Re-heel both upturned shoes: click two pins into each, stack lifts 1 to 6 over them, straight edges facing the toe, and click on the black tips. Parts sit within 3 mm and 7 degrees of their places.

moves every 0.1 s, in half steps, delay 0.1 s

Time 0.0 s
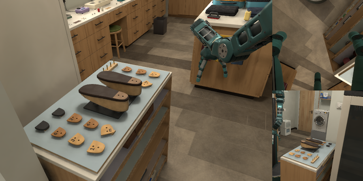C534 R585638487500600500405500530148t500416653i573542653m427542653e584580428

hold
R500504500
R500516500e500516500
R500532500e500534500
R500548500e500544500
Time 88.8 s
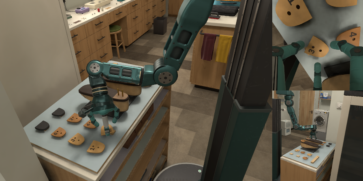C534 R461654413500600500476500597067t500458652i536521652m464521652e522599426

hold
R500502500
R500514500t500506500i495497500m505497500
R500524500t500512500i490494500m510494500
R500518500t500512500
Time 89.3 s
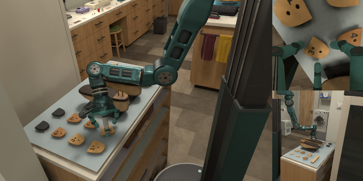C534 R461655413500600501476499597066t500459652i536521652m464521652e522599426

Rt500502500i498499500m502499500
Rt500505498i493496498m507496498
Rt500510496i487492495m514492495
Rt500513496i484491494m516490494
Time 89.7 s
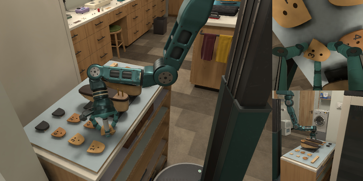C534 R461658413500600501476499597051t500467652i529517652m471517652e522599426

R500498500i484491494
R500484500498502500500
R500468500498508500500
R500458502500518500500
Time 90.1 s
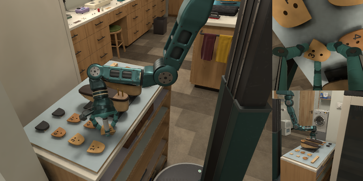C534 R460657413500600500476500597047t500469652i528516652m472516652e522600426

R502456502500528500500
R503456505500534500500
R505454507500536500500
R504454511500536500500
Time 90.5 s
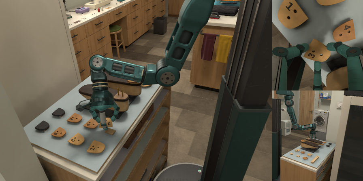C534 R461647414500600500494500600047t500469652i528516652m472516652e525600427

R506454513500536500500
R508456517500538500500
R509458520500538500500
R513462524500536498500
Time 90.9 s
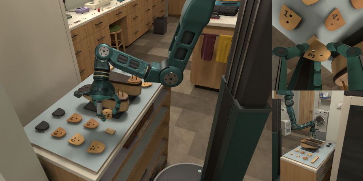C534 R462638416499600500521501598047t500469652i528516652m472516652e528601427

R514464526500536498500
R516466531502536500500
R517470533502538500500
R519476535500538500500
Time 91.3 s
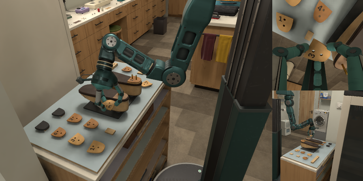C534 R465630422500600500547500588047t500469652i528516652m472516652e531602428

R519478537500536500500
R518482539500536500500
R520486541500536498500
R520490541500536498500
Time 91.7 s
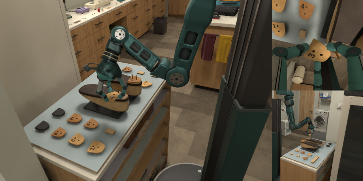C534 R469625430499600500569501572047t500469652i528516652m472516652e535603429

R520492543502536500500
R520496543502536500500
R522498542500538500500
R522500542500538500500
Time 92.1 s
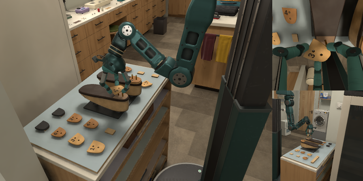C534 R473623439500600500586501551047t500469652i528516652m472516652e539603429

R522500544502536498500
R522500544502536498500
R522500542500538500500
R522500542500538500500t500510497i484492494m516492494
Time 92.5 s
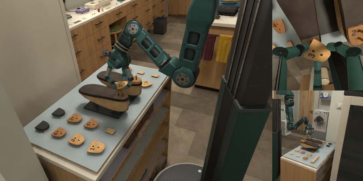C534 R478623448500600500597500526047t500469652i528516652m472516652e543604428

R520500543500536500500
R520500543502536500500
R522500544502536498500
R522500544500536498500
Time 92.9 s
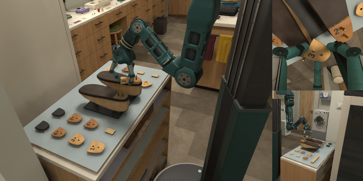C534 R483623457499600499600501499047t500469652i528516652m472516652e546604428

R520500541500536500500
R520500541502536500500i484492494m516492494
R520500539502534500500i484492494m516492494
R517500533500528500500i484492494m516492494
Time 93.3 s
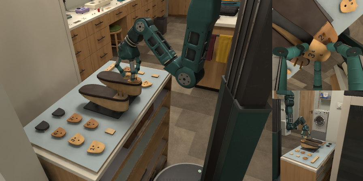C534 R487623466500600500596500473047t500469652i528516652m472516652e547604428

R512500526500522498500i484492494m516492494
R509500522500516498500i484492494m516492494
R508500517i484492494m516492494
R506500511502504500500i484492494m516492494
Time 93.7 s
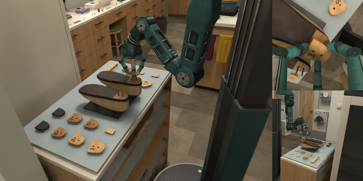C534 R491623472500600500590500456047t500469652i528516652m472516652e546604429

Ri484492494m516492494
Ri484492494m516492494
Ri484492494m516492494
Ri484492494m516492494
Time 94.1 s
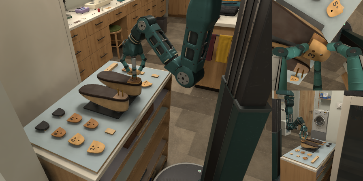C534 R491623473500600500589500455047t500469652i528516652m472516652e546604429

R498508498i484492494m516492494
R496518497i484492494m516492494
R498520500i484492494m517492494
R500518500i484492494m517492494
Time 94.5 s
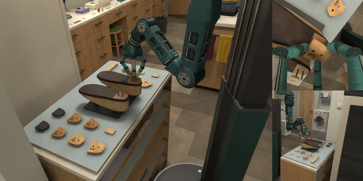C534 R491625473500600500589500455047t500469652i528516652m472516652e547604428

R500520500i484493494m517492494
R500524500i484492494m516493494
R500526500i483492494m516493494
R500524500i483493494m516493494
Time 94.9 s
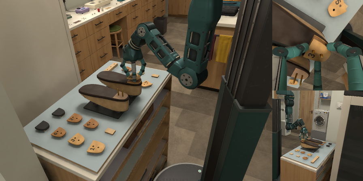C534 R491630473500600500589500455047t500469652i528516652m472516652e549604426

R500514498i484493494m516493494
Ri484493494m517493494
Ri484493494m516493494
Ri484493494m516493494
Rt500508498i488494496m512494496
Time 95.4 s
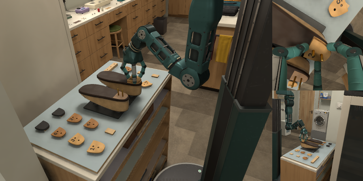C534 R491632473500600501589500455047t500469652i528516652m472516652e550604425

R500502500t500503499i496498499m504498499
R500500500t500499500i501500500m499500500
Rt500499500
Rt500498500i501501500m499501500
Rt500498500i502501500m498501500
Rt500494500i505503500m495503500
R500496500t500493500i506504500m494503500
